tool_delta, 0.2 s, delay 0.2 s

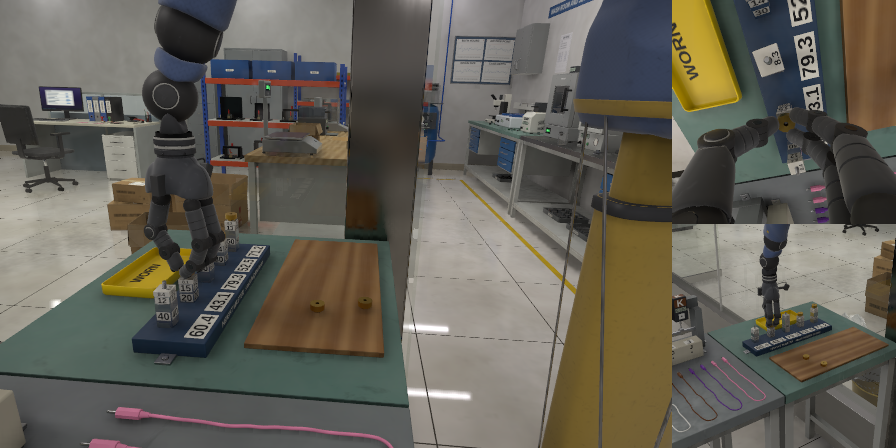R -244 278 636, 0 100 -1, 93 0 -36, 11, tips 0 -18 176, 15 16 177, -15 15 178. Base. Camera 373, 1 31 95, 100 -3 0

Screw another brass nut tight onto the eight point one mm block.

R504500500501500599489t500512495i500490496m500490496 B500500500
